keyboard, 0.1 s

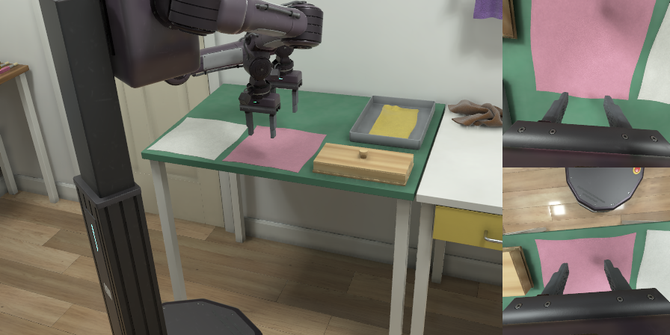R -22 763 1574, 0 100 0, -92 0 39, 60. L 54 762 1748, 0 100 -1, -92 0 39, 60. Base. Camera 862, -3 49 87, 100 7 0

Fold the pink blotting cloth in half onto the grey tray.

R> d1 f7 L> d1 f7 s1
